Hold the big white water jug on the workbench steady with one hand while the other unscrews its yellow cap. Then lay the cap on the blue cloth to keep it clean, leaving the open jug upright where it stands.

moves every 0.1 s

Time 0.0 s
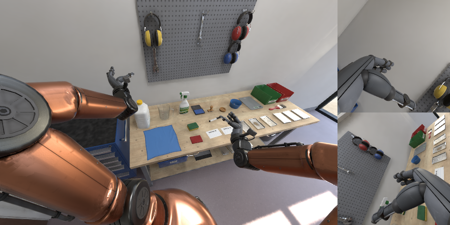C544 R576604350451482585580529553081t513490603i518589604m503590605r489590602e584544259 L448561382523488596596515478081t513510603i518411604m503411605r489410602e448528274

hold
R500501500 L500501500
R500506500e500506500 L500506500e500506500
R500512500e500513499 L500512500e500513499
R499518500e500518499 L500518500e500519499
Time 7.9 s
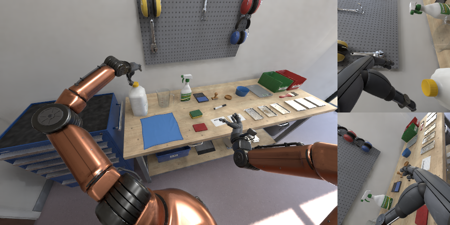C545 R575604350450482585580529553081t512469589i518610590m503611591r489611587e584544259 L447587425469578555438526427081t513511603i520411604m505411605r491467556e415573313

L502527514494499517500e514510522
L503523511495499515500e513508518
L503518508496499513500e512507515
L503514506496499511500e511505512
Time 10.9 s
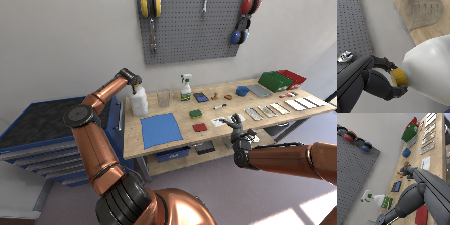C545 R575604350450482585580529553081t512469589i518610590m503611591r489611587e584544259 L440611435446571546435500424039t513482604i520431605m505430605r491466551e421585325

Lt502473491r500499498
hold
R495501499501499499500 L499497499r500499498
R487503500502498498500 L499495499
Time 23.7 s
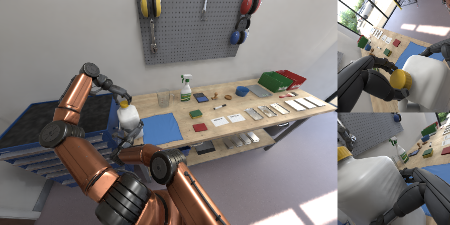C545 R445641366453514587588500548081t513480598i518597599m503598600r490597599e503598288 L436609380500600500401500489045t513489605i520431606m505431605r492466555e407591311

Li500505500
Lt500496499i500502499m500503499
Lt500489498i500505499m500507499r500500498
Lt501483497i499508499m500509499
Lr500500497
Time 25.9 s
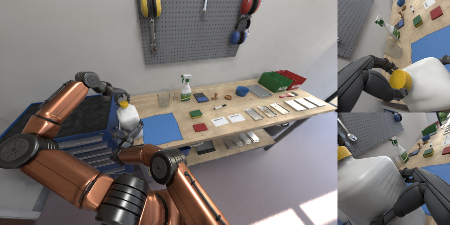C545 R445641366452514587588500548081t513480598i518597599m503598600r490597599e503598288 L436609380500600500445500417041t512487604i521434605m506433605r492464547e399584293

L501499499500447499500e508452472
L501500498499449500500
L501500499499450500500t504483497e528445494
Rr500491503 L501501499499449500500
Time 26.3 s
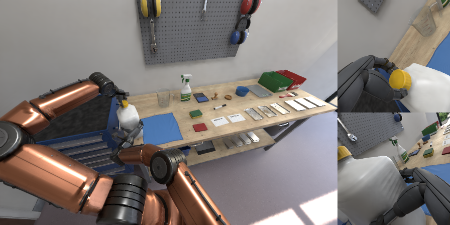C545 R444640366452514587588500548081t513480598i518597600m503597601r490596599e503598288 L436608381500600500518500402041t512486604i521434605m506432605r492464547e406562285

L500502499499448500500e541455515
L500503499499446500500e543465525
L499502499499451501500
L499501499499462501500
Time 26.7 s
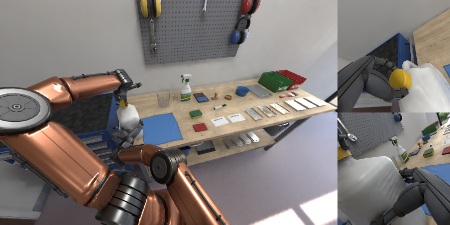C544 R444640366452514587587500548081t512480598i518597600m503597601r489596599e503598288 L436608381500600500579500439041t514486604i521434605m506433605r492464547e424546294

L499501498500477500500
L499501498500490500500
hold
L500502499
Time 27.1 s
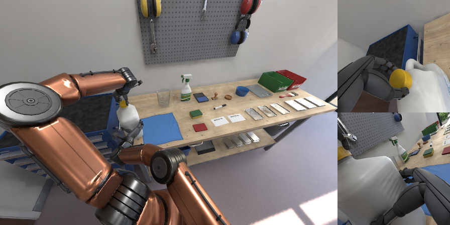C544 R444640366452514587587500548081t512480598i518597600m503597601r490596599e503598288 L436608381500600501587501451041t515486604i521434605m506433605r492464547e427546298

hold
L500500499
L500498499
L500496499t499483497i498510499
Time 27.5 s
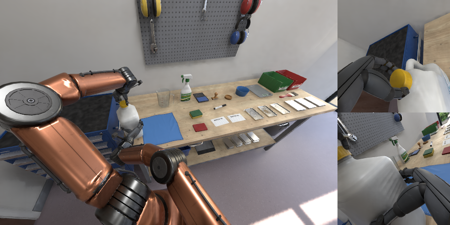C545 R445640366452514587587500549081t512480598i518597600m503597601r490596599e503598288 L436607381500600501587500451041t515486604i521434605m506433605r492464547e427546298

L500494499
L500495499
Rt500523506m501493501r500491503
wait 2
L500497500
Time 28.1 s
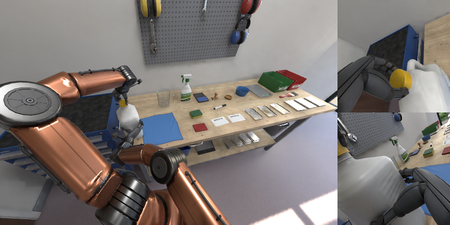C545 R444640366452514587587500549081t512480598i518597600m504597600r490596599e503598288 L436606381500600500587500451041t514486604i520433605m506433605r492464547e428545297

Rt501519506i499487504m500495501r500493502 L500495500
Rt500506503i500496502m500498501r500498501 L500492499
Rt499499499i500501499m500501499r500501499 L501490499
Rt501497498i500503498m500503498r500503498 L504489500500502500500
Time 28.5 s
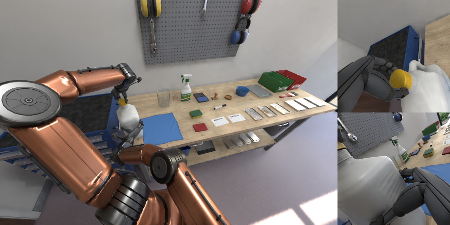C545 R444640366452514587587500549081t512479598i518598599m504598600r489597599e503598288 L436603381500600500587500451041t513487604i520434605m506433605r492464547e429544297

Rt503495497i500505497m500505496r500504497 L509489501500504500500
Rt499490490i500511491m500511492r500512490 L516492502500507500500
Rt499492491i500510491m500510492r500510492 L523496503500510500500
Rt499496495i500507494m500507495r500508494 L527499503500512500500e499503505
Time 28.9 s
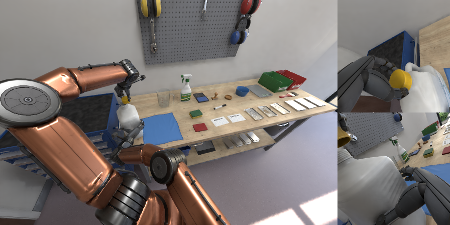C545 R444640366452514587588500548081t513470590i518608592m504608593r489607591e503598288 L443600381500600500582500442041t513487604i520434605m506433605r492464547e430543297

Rr500504497 L529500503500513500500
L532501503500514500500
R501500499 L534502503500514500500
R503499495 L534503503500515500500
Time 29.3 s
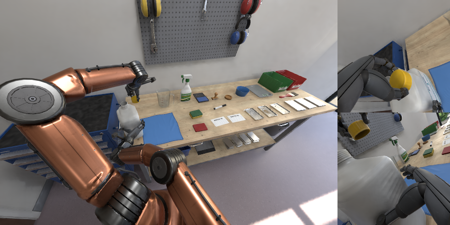C545 R444641366452514587588500548081t513469589i518610589m504611591r489611588e503598288 L456601383500600500568500427041t513487604i520434605m506433605r492464547e431544300

R506499490 L535503503500516499500
R511499482 L536507503500517499500
R517499476500501500500 L537513503500519500500
R529496474500503500500 L536524503500521500500
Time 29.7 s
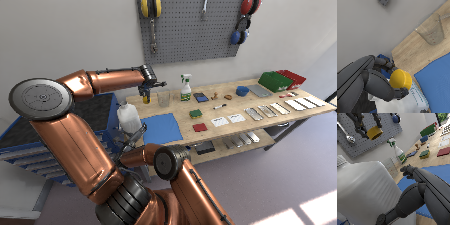C544 R448640360452514587588500548081t513469589i518610589m504611591r489611588e507593290 L470603384500600500550500413041t513487604i520434605m506433605r492464547e431548305

R540493475500505500500 L531535503500523499500
R549491478500507500500 L522547502501523499500e486528519
R553489481500508500500 L514555500501521499500e484533518
R555488482500508500500 L509559499500520499500
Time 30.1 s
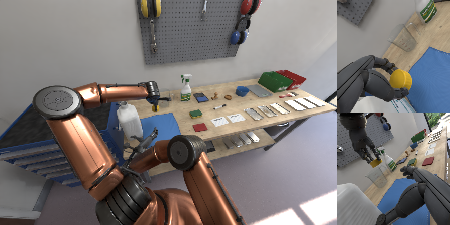C545 R469637349460514591592500540081t513469589i518610589m504611591r489611588e519582293 L482624386500600500515500401041t513487604i520434605m505433605r492464547e426559314

R555488482500509500500e522471497 L508559500500520499500
R554489482500509500500e510463489 L507558500500519499500
R549489483500508500500e504464485 L506556499501518499500
R537491488500506500500e505476489 L505549499501515499500
